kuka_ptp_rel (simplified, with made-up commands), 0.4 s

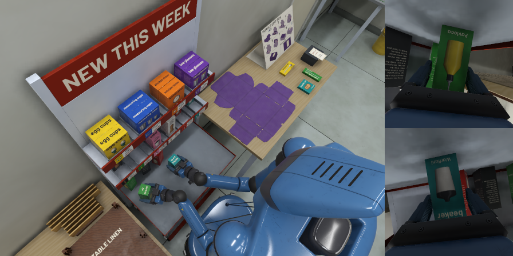R joints -38 -1 101 -45 -51 51, 558 2 760, 90 1 -44, 0 100 0, 79. L joints -13 -9 109 -48 -55 54, 548 247 759, 79 44 -44, -49 87 0, 79. Torso joints 538. Base. Camera 191 387 2160, 28 -40 -87, -74 -67 7

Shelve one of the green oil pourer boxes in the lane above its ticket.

R: PTP_REL {A1 0.31, A2 0.42, A3 -0.84, A4 -0.05, A5 0.53, A6 0.12}
R: GRIP(57.6)
L: PTP_REL {A1 0.48, A2 0.28, A3 -0.45, A4 0.22, A5 0.47, A6 -0.24}
L: GRIP(56.7)
